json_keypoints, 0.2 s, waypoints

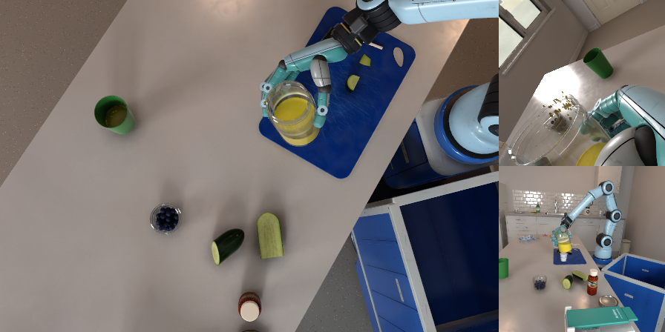R 332 492 184, -86 40 -32, 49 83 -26, 86, tips 17 3 148, 24 107 149, 4 107 149, -16 108 144, -33 102 130. Camera 125 637 1088, 14 -4 -99, -24 -97 0
{"arm": {"points": [434.6, 443.9, 222.9, 305.8, 447.7, 197.9, 357.7, 536.2, 170.0], "thumb": [17.0, 2.9, 147.9], "index": [24.0, 106.5, 148.8], "middle": [4.0, 107.5, 148.9], "ring": [-15.6, 108.2, 144.4], "little": [-33.3, 102.1, 130.3]}}

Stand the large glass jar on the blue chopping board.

{"arm": {"points": [430.7, 366.9, 222.8, 308.1, 380.3, 186.9, 353.5, 459.4, 178.3], "thumb": [20.9, 34.2, 146.0], "index": [23.9, 86.4, 148.7], "middle": [4.9, 97.2, 148.2], "ring": [-14.7, 102.1, 144.6], "little": [-33.0, 100.9, 129.9]}}
